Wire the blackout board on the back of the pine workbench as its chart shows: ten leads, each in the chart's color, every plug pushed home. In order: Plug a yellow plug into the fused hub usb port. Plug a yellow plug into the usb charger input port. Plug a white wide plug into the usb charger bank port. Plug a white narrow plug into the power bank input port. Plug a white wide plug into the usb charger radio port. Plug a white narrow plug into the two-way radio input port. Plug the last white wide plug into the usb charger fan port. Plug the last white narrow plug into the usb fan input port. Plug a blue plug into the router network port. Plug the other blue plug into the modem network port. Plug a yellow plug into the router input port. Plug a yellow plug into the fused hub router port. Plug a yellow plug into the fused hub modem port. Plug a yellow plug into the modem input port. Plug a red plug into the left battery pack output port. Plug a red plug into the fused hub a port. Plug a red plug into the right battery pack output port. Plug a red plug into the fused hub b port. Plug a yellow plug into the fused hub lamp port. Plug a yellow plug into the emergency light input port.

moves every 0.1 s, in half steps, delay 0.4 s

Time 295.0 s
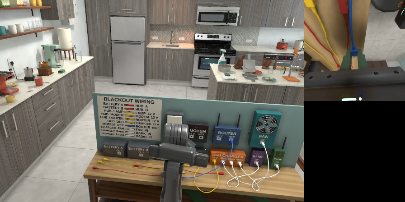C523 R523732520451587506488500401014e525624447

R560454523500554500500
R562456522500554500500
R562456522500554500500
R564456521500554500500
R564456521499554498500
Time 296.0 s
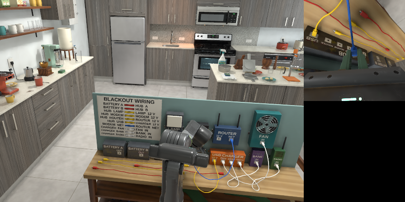C523 R553708531473587542415499448014e522624433

R559464525500548500500
R548476530500538500500
R534486534501528498500
R519494530
R506500521500504500500
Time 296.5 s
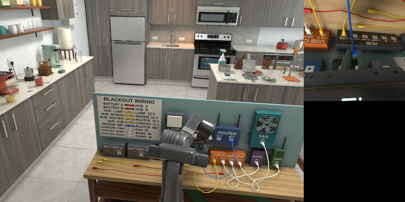C523 R572696538498587550400499498014e523624433

R501500510
R499500502
hold
hold
hold
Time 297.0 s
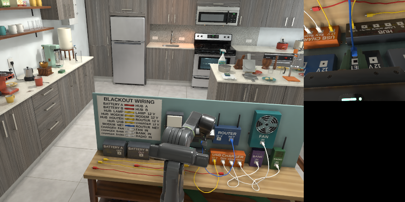C523 R577695544505587550401500511014e525624439

R501500502
R502500514
R504500528502500499500
R505500532
R504498528
R502498522
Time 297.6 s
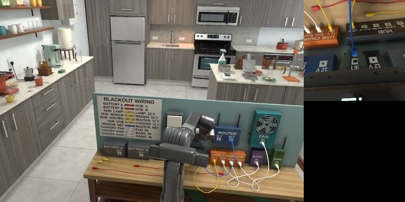C523 R577695545505587550401500511014e526624440

R502498520
R501500518
R501502518
R502502520
R502502522
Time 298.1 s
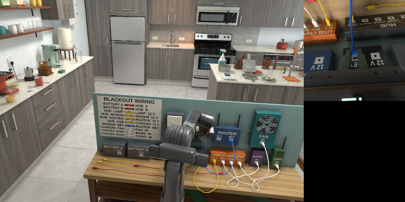C523 R578695552505586550401500511014e527624445

hold
hold
R500502508
hold
hold
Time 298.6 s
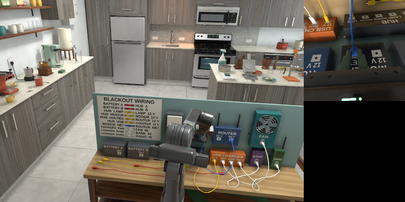C523 R579695556505587550401500511014e529625449

R499502504
R499500502502500499513
hold
hold
R500500500
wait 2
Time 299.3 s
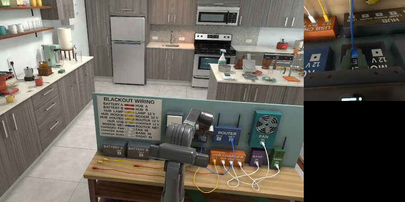C523 R579695557505586550401500511026e529625449

hold
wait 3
R497498497
hold
hold
hold
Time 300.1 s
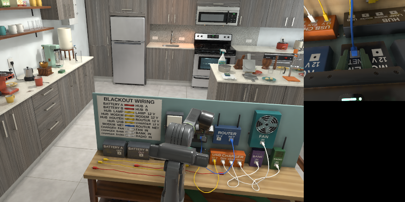C523 R579695557505586550401500511027e529625449

R500490492500500500508
R498476484
R495460468500502500500
R493454452502506499500
R489460430504514499500
R486476413504520499500
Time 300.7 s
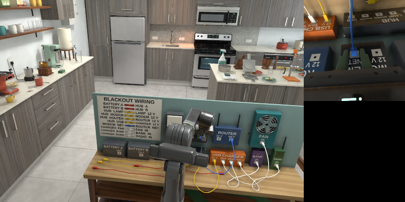C523 R579694556505586550401500511027e528625447

R482494407504526499500
R482514414504528499500
R481542439506530498500
R480568464506530498500
R479590485503530497500
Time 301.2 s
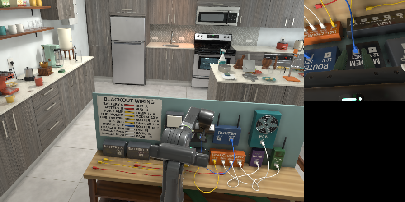C523 R576685539512585552403500523035e520624427

R481600497503530497500
R482606503505530496500
R483602505505530496500
R482588517505530496500
R487570535505530496500
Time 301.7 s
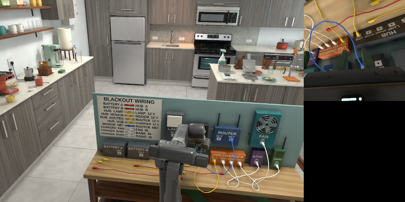C523 R571701527528582550413500549035e519625419

R493544562507530496500
R498522582507530496500
R493514579505528496500
R480518562503526497500
R464526535503524497500
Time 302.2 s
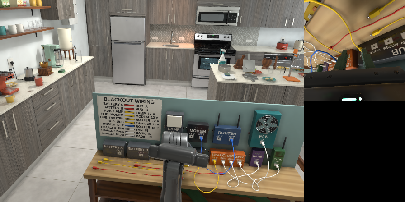C523 R567723531542579544427501569035e523624434

R456530512503520495500
R463524500503514497500
R474516497502510499500
R489508497
hold
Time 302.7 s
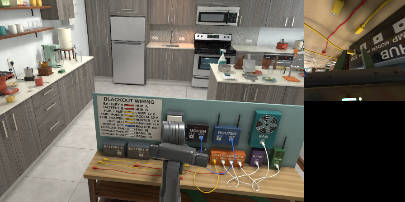C523 R562730548555576534447500585035e522627459

hold
hold
R502508501
R507518502
R509528504499498498500
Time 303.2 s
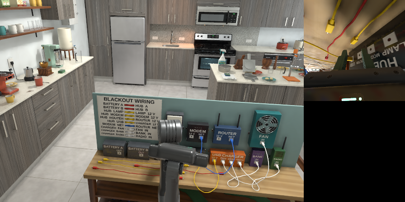C523 R557734548559575531454500589035e520628464

R512534505
R507534504
R502528499
R499518498
R502510499
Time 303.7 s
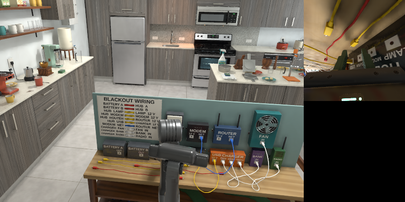C523 R558738549559574531453500588035e520630469

R502506499
R499502498
hold
R499502498500500500465
hold
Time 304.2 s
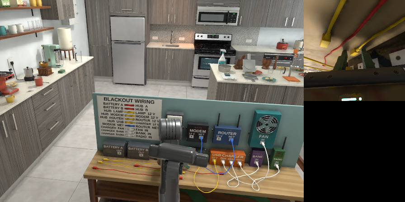C523 R559744549559574531453500588035e521631473

hold
hold
hold
hold
hold
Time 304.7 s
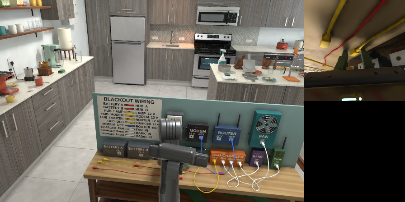C523 R559744549559574532453500588012e521631473

hold
R501502498500500500523
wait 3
R501502498
hold
hold
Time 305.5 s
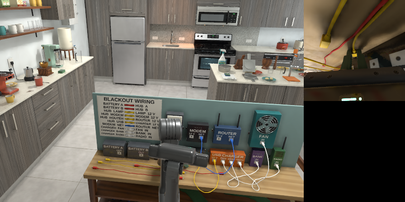C523 R559744549560574532453500588012e521631473

hold
R501490498
R501476496
R496460495
R492452494
R490462494
R490478494
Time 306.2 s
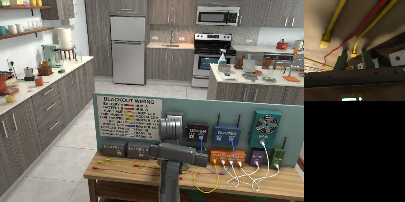C523 R559742550559574532453500588035e521630471

R495490495
hold
hold
R500500500
hold
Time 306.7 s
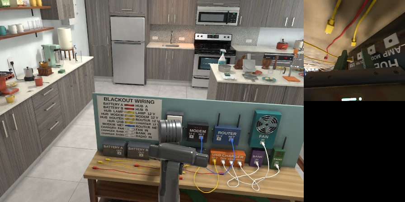C523 R557734548559574532453500588035e520628464

hold
hold
R500500500
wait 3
R506506500500500500493
R513516503501498502500
R518526505501496502500
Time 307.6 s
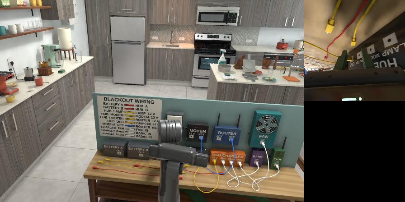C523 R557734548560574531453500588035e520628464

R520532505500496500500
R513532503
R506526500
R502520499
R502512499
R500506500
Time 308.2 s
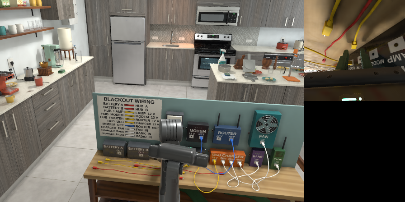C523 R560740550558574533451500587028e522630470

hold
R499500498
R499500498500500500472
hold
hold
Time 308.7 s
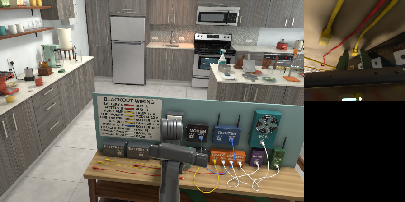C523 R561744550559574533451500587028e522631473

hold
hold
hold
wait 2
R498490494
R499478488
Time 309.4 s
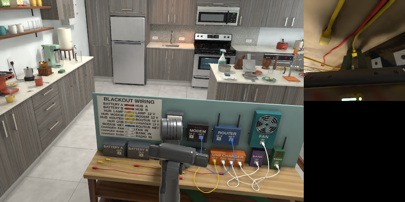C523 R561744550559574533451500587012e522631473

R500458477
R499440467500498500500
R505426457500496500500
R513418449500496500500
R519414443500494500500
R524414439500492500500
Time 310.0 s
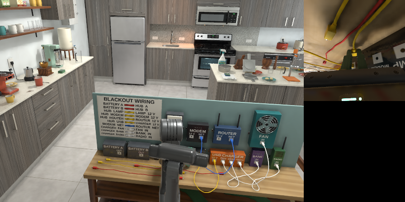C523 R561738547558574533451500587012e522628463

R538424442500492500500
R552438450498492499500
R573460465498492499500
R592480478499490498500
R606494485502490499500
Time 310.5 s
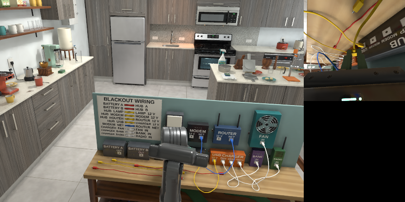C523 R564718534556574536446499584012e523624438

R611500488500492500500
R613502489499492498500
R611500490499492498500
R599492491499488498500
R581480492499482498500
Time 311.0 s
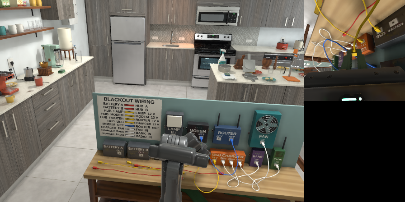C523 R588708524552575542438499579012e521624429

R541456497499470498500
R501434504500460500500
R470420512500450500500
R458424522500444500500
R459456540500444500500
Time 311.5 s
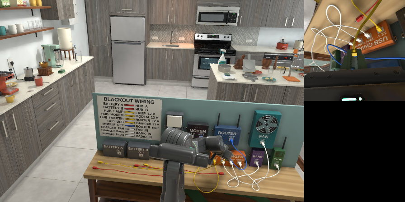C523 R613706522546574548428500570012e525624436

R471494558500446500500
R484522569500458500500
R494532566500470500500
R498526551500484500500
R500512531500494500500
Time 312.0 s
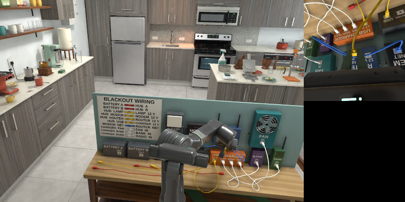C523 R606690528520574564405500530012e525624436

R499502513
hold
hold
hold
hold
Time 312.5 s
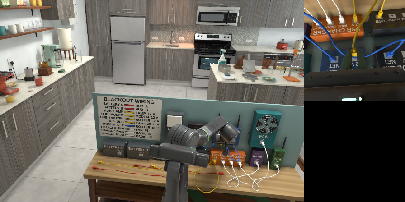C523 R605695542508574567401500511012e532625444

R497498497
hold
hold
R496500501
hold
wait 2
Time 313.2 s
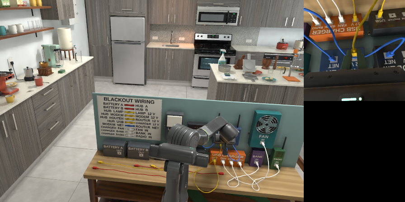C523 R605695541508574567401500511012e532625444

hold
R499498498
R500498500
hold
R499500502
R498500501502498499500
hold
R499498498500500500500
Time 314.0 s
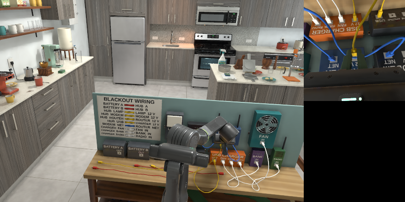C523 R604695542508574567401500512012e532625444

hold
hold
hold
hold
hold
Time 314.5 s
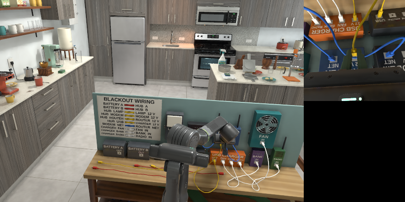C523 R605695542507574567401500511012e532625444

R498500499
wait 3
R494502487498500501500
R492506471496500501500
R488512449492500500500
R485520432486500502500
R481524418484500502500
R480524414482500503500
R480522414482500501500
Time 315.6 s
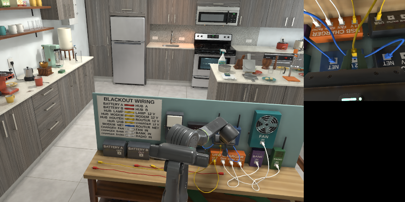C523 R604696539507575566401500511012e531624443

R481518416482500501500
R481516418482500501500
R480512421480500503500
R481510424480500503500
R483510432482500501500
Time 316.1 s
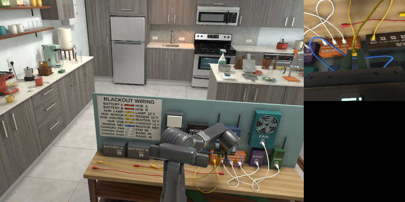C523 R599702516506584554401500511012e522624433

R485506448486500502500
R491504467492500500500
R496502485
R499500496498500501500
R500500500
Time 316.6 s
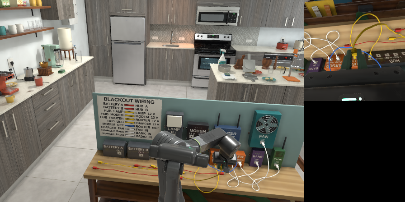C523 R595705498505591541401500511012e516624427

hold
R498500501
hold
hold
hold
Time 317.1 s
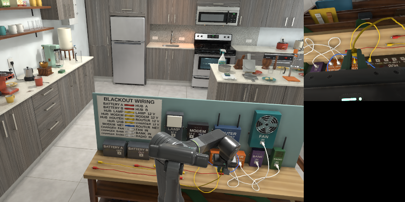C523 R594706493504593537401500511012e514624426

hold
hold
hold
hold
hold
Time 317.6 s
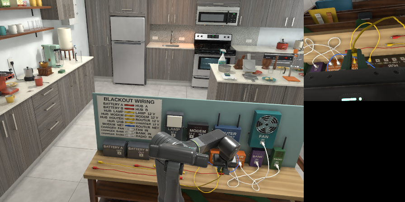C523 R593706493504593537401500511012e514624426

hold
R501490512504500499500
R505478526508500498500
R513460546514500498500
R518444564518500499500
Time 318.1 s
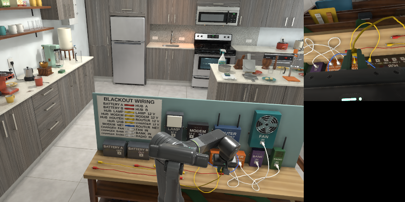C523 R593706493504593537401500511012e514624426

R520440578522500498500
R520444586524500497500
R522462594524500497500
R524482599524500495500
R522502600520500497500
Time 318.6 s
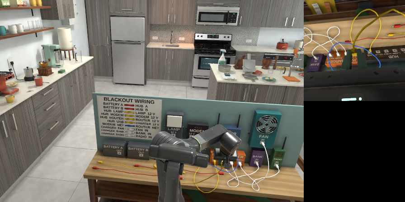C523 R596696504505588547401500511012e517624428

R518514593516500498500
R513522577512500499500
R509524560508500500500
R504518538
R502510522
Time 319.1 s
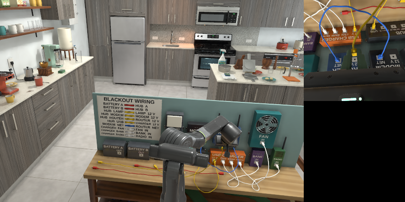C523 R602691530507577563401500511012e527624438

hold
hold
hold
hold
R500498515
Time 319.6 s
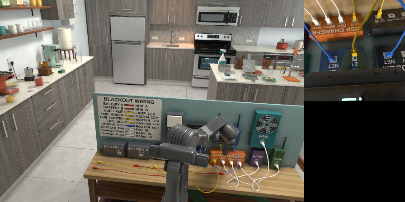C523 R604695542507574567401500511012e532625445

R504498530
R505500534
R502500529502500499500
R500500523
R501500518
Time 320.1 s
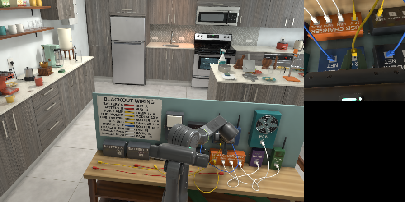C523 R605695545507574567401500511012e533625446

R500500516
R500498515
R500500516
R501502518
R500502516
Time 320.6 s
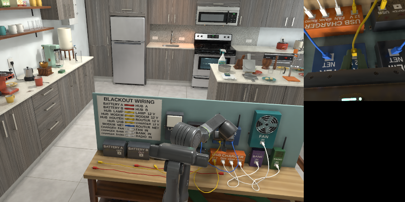C523 R606695551507574567401500511012e536626450

hold
hold
hold
R499500504
R499500502500500500513
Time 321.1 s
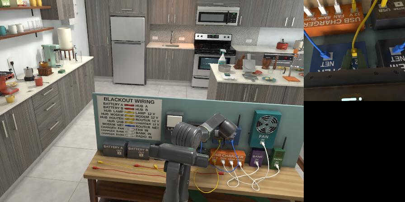C523 R606695553507574567401500511012e537626452

hold
R499500502
hold
hold
hold
hold
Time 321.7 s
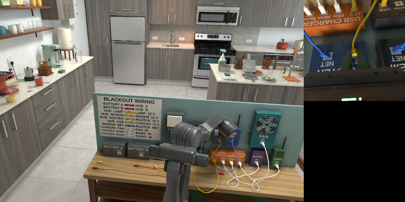C523 R606695553507574567401500511024e537626452

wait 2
R497488490500500500497
R494478479500500500497
R485468467499498498500
R472466458499496498500
R446480461498490501500
R420502468496484501500
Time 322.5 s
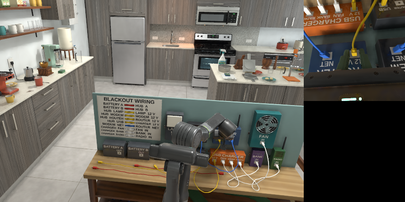C523 R606694553507574567401500511025e536626450

R402518476494482500500
R392526478494480500500
R388530479494478500500
R389530481492478500500
R392534487492478500500
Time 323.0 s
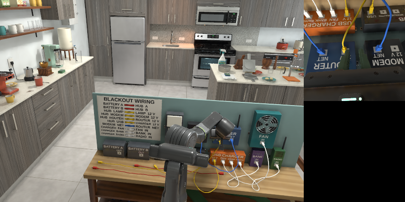C523 R592690543502575566400500503022e526624439

R394542492494478500500
R398552500494478500500
R402558505494478500500
R403560509494478500500
R405560510493478498500
